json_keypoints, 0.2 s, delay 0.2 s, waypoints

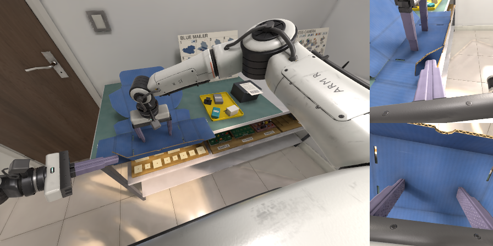R 493 1 868, 10 0 -99, -1 100 0, 109. L 408 164 901, 27 -86 -44, -95 -30 0, 0. Base. Head -17 49. Camera 143 -23 1325, 63 -20 -75, -30 -95 0
{"right": {"points": [481.1, 1.1, 987.2, 493.5, -63.3, 867.8, 492.7, 65.8, 867.8]}, "left": {"points": [374.9, 266.6, 953.6, 398.1, 160.7, 901.2, 417.1, 166.7, 901.2]}, "base": [0.0, 0.0, 0.000], "head": [-0.302, 0.849]}

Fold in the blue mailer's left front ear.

{"right": {"points": [476.8, 2.1, 975.2, 489.6, -63.3, 856.2, 488.5, 66.2, 855.5]}, "left": {"points": [408.4, 195.1, 959.0, 409.3, 86.8, 906.3, 429.3, 88.8, 906.4]}, "base": [0.0, 0.5, 0.000], "head": [-0.300, 0.849]}
